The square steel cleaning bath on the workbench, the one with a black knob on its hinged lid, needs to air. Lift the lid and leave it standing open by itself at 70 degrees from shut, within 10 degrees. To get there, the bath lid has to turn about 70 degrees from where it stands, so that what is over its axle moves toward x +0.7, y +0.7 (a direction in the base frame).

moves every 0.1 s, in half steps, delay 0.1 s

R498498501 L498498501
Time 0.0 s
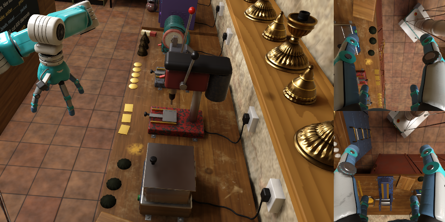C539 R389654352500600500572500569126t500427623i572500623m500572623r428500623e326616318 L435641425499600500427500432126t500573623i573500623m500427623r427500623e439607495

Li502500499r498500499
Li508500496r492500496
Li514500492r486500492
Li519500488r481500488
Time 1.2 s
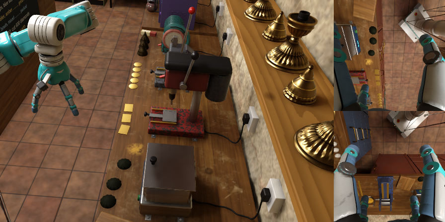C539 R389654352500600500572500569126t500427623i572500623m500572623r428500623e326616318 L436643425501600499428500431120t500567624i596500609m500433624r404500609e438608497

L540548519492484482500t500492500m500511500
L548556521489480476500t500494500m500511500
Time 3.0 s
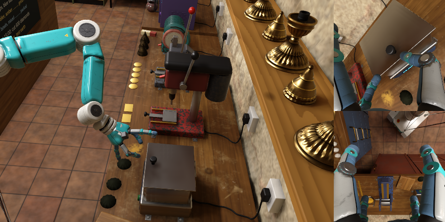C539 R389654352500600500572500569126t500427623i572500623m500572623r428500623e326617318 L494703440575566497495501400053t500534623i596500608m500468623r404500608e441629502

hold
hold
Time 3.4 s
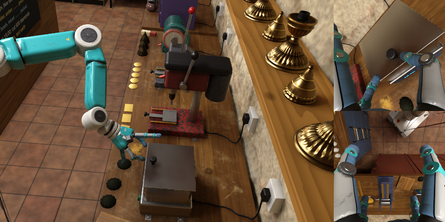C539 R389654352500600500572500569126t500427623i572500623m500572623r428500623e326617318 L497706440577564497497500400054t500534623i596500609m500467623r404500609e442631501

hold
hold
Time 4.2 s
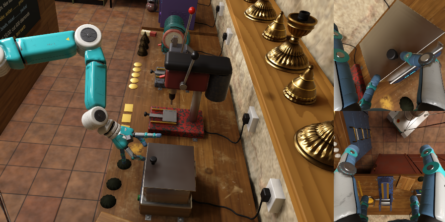C539 R389654352500600500572500569126t500427623i572500623m500572623r428500623e326617318 L497706440577564497497500400053t500534623i596500609m500467623r404500609e442632500

L532532491t500496500m500505500
L536534494t500496500m500504500
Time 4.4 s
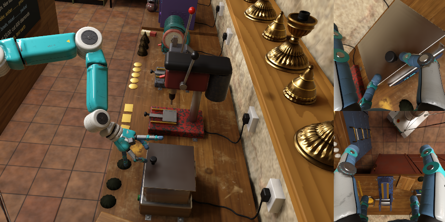C539 R389654352500600500572500569126t500427623i572500623m500572623r428500623e326617318 L500710438577564498497500400046t500531623i596500609m500471623r404500609e443635498

L529526495t500496500
L518514499t500499500m500503499
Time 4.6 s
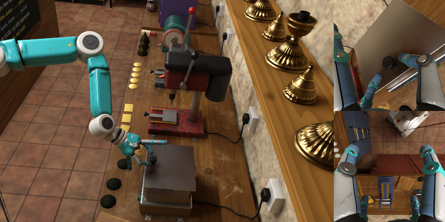C539 R389654352500600500572500569126t500427623i572500623m500572623r428500623e326617318 L504714438577564498497500400042t500528623i596500609m500473623r404500609e444638495

L507504501t500492498i498500501m500513496r502500501
Lt500499500i500500499m500503500r500500499
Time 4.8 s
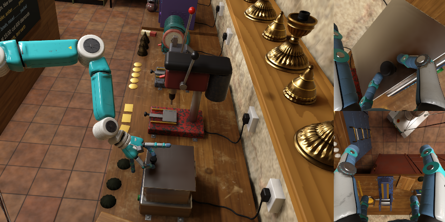C539 R389654352500600500572500569126t500427623i572500623m500572623r428500623e326617318 L506715438577564498497500400039t500527623i596500609m500475622r404500609e444638495

Lt500494498i499500501m500508497r501500501
Lt500499501i502500499m500499502r498500498
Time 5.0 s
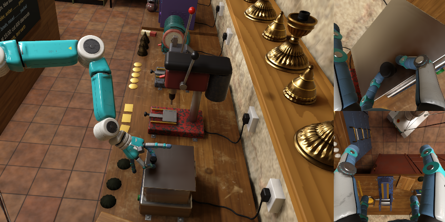C539 R389654352500600500572500569126t500427623i572500623m500572623r428500623e326617318 L506715437577564498497500400030t500524622i595500609m500480621r405500609e444638495

L498498501503500501500t500491501m500508502
Lt500492501m500507502
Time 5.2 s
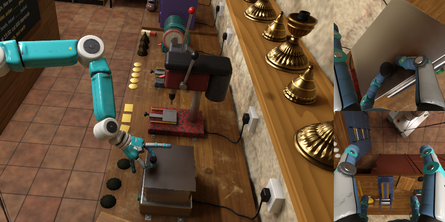C539 R389654352500600500572500569126t500427623i572500623m500572623r428500623e326617318 L506715437577564498497500400027t500522622i596500609m500481622r404500609e444638495

L498496501500500500500t500490501m500504501
Lt500496501m500504500
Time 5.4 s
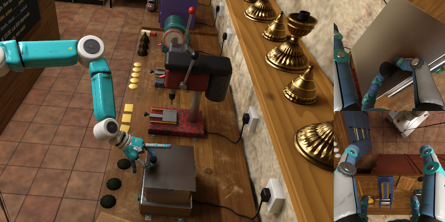C539 R389654352500600500572500569126t500427623i572500623m500572623r428500623e326617318 L506715437576565498497501400016t500515623i596500609m500486623r407500611e444638495

Lt500500499m500502499r497500497
Lt500495496i499500500m500511494r498500498
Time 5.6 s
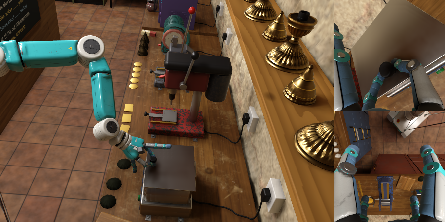C539 R389654352500600500572500569126t500427623i572500623m500572623r428500623e326617318 L506715437576565498497500400014t500513624i596500609m500486624r407500611e444638495

Lt500493495i496500503m500512493r501500501
L500494500t500495497i494500505r504500503
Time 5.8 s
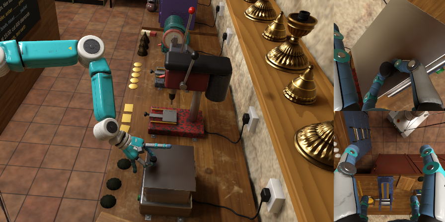C539 R389654352500600500572500569126t500427623i572500623m500572623r428500623e326617318 L506715438576564498497501400012t500513622i595500610m500488623r408500612e444638495

L500484500500500504500t500495497i495500504m500510495r505500504
L502470499500500509500t500494497i496500503m500511494r505500503
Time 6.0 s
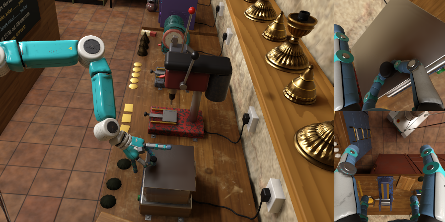C539 R389654352500600500572500569126t500427623i572500623m500572623r428500623e326617318 L506715438576565498497501400008t500511621i589500615m500490622r410500614e444638495

L507452501499500514500r504500503
L513438499499500519500t500493497m500512494r504500502
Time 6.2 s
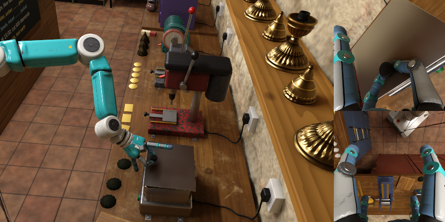C539 R389654352500600500572500569126t500427623i572500623m500572623r428500623e326617318 L507712437573568498497501400007t500511621i587500616m500490621r414500616e444634496

L523430501500500525500t500491496i498500501m500514492r504500503
L534426499499500528500t500489494m500516490r503500502
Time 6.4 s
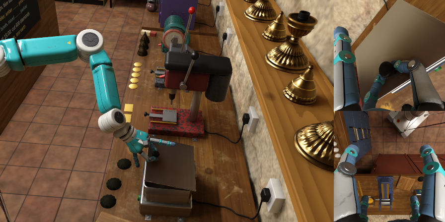C539 R389654352500600500572500569126t500427623i572500623m500572623r428500623e326617318 L509705437567574499497501400007t500511621i586500617m500491622r416500618e444630496

L544426501499500528500t500489493m500517489r503500502
L548432501500500530500t500488493i497500502m500519488r499500499
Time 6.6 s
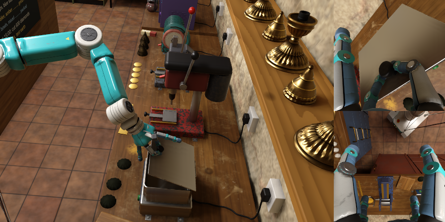C539 R389654352500600500572500569126t500427623i572500623m500572623r428500623e326617318 L512700437561579499497500400005t500510621i584500618m500492621r416500618e444629495

L556438498500502530500i496500502
L560446496501502527500m500516489
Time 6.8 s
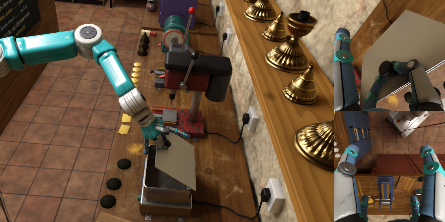C539 R389654352500600500572500569126t500427623i572500623m500572623r428500623e326617318 L519691437550587499498500400003t500510621i583500618m500493621r419500620e446627489

L554456498501502522500t500490494m500515491
L543464499499500519500t500492496i497500501m500514492
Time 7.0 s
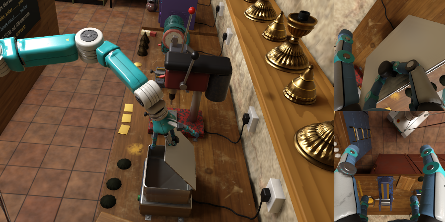C539 R389654352500600500572500569126t500427623i572500623m500572623r428500623e326617318 L526687437540591499497500400001t500508620i580500620m500493621r419500620e448629480

L538470499499500514500t500494497i497500502m500512493
L534476499501500511500t500495497i496500502m500511493
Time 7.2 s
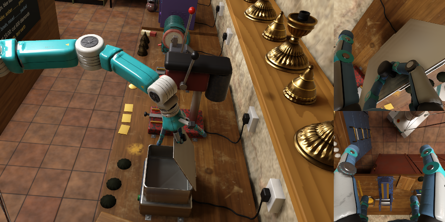C539 R389654352500600500572500569126t500427623i572500623m500572623r428500623e326617318 L531684437534594499497500400002t500508621i579500620m500493622r419500620e449630470

L518482499501500506500t500496498m500509495
L504488500501500502500t500497498i499500500m500507496
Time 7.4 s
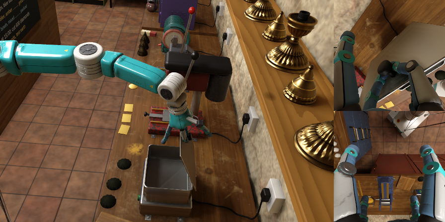C539 R389654352500600500572500569126t500427623i572500623m500572623r428500623e326616318 L534683436530596499497500400003t500508621i577500622m500492622r419500620e449631459

L498490501t500499499i499500500m500506497
Li501500499
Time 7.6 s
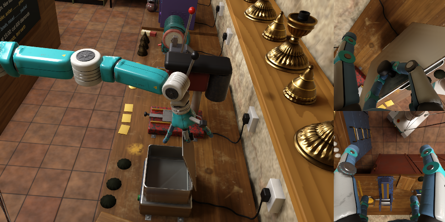C539 R389654352500600500572500569126t500427623i572500623m500572623r428500623e326616318 L535683436529596499497500400004t500509621i576500622m500491622r419500620e449632457

R497496502 Lt500499500i503500499m500506497r494500496
L498498501t500499500m500504498r496500498
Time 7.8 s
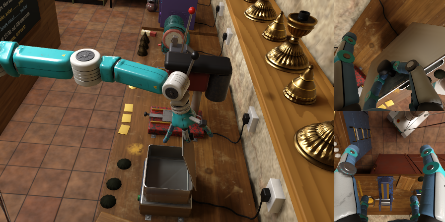C539 R389654352500600500572500569126t500427623i572500623m500572623r428500623e326616318 L535683436529596499497500400005t500510622i576500621m500491623r419500620e449631458

L498498501500500500500i499500500m500501500r499500500
Lt500501500i497500501m500499500r502500501
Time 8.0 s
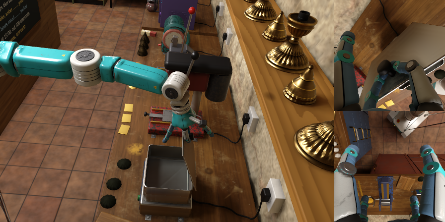C539 R389654352500600500572500569126t500427623i572500623m500572623r428500623e326616318 L535683436529596499497500400005t500509622i579500621m500491623r417500619e449632457

Lt500503500m500498500
Lt500504500m500497500
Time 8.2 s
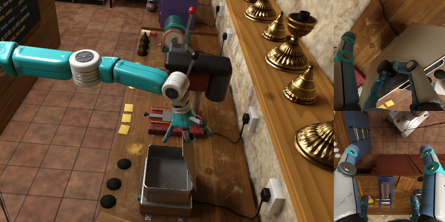C539 R389654352500600500572500569126t500427623i572500623m500572623r428500623e326616318 L535683436529596499496500400006t500510622i576500621m500490624r418500620e449632456

Lt500505500i501500500m500495499r497500498
Lt500507501i510500495m500490500r494500497
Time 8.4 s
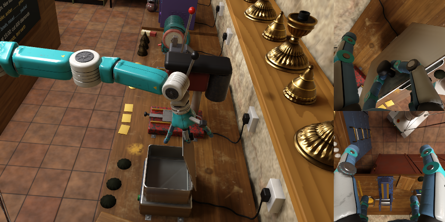C539 R389654352500600500572500569126t500427623i572500623m500572623r428500623e326616318 L535683436529596499496500400011t500513622i576500622m500488623r422500622e449632456

Lt500506501i512500493m500492500r490500493
Lt500505501i514500491r486500490
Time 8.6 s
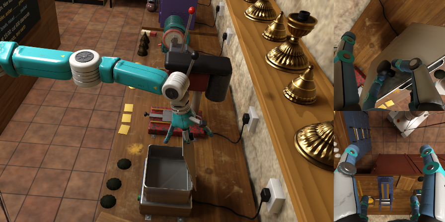C539 R389654352500600500572500569126t500427623i572500623m500572623r428500623e326616318 L535683436529596499496500400021t500517622i581500619m500483623r419500620e449632456

Li511500492r490500493
L497492504t500505500i508500494m500495500r491500493
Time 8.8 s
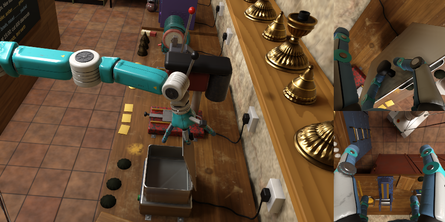C539 R389654352500600500572500569126t500427623i572500623m500572623r428500623e326616318 L535683436529596499497500400026t500519623i587500615m500480623r414500616e449632456

L495474503t500513500i505500496m500488500r494500495
L488454502m500488500
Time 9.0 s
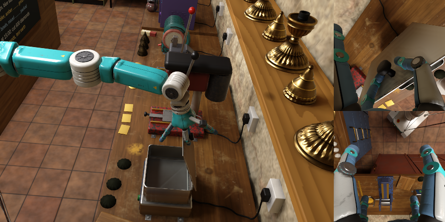C539 R389654352500600500572500569126t500427623i572500623m500572623r428500623e326616318 L534682436529596499497500400032t500523623i594500610m500477623r406500611e449630458

L478432501i501500499m500491500
L467414502t500503500
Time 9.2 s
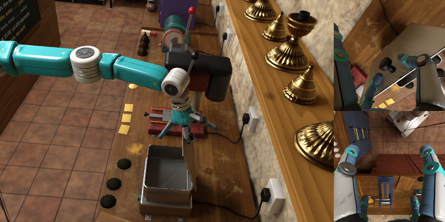C539 R389654352500600500572500569126t500427623i572500623m500572623r428500623e326616318 L533676436529596499497500400049t500532623i596500609m500469623r405500609e449626464

L450412505
L436422504t500501500i502500498
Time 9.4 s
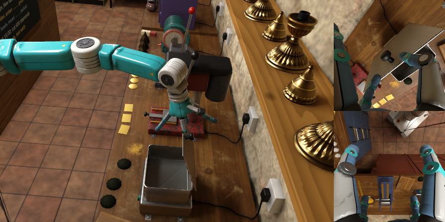C539 R389654352500600500572500569126t500427623i572500623m500572623r428500623e326616318 L529666436530596499497500400053t500533623i595500610m500467623r404500609e448621472

L434444505
L443466504e485474554
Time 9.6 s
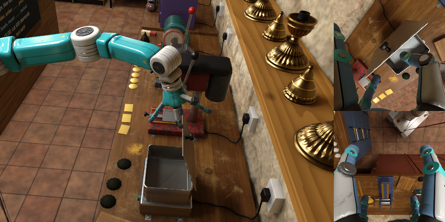C539 R389654352500600500572500569126t500427623i572500623m500572623r428500623e326616318 L522659437530595499497500400053t500533623i595500610m500467623r404500609e446617480

L466482501
hold
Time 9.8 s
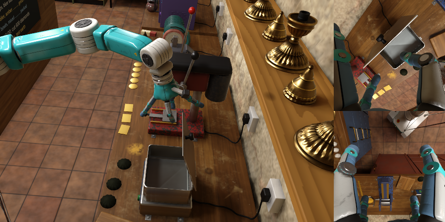C539 R389654352500600500572500569126t500427623i572500623m500572623r428500623e326616318 L517656437530595499497500400054t500534623i595500610m500467623r404500609e445615484

hold
hold
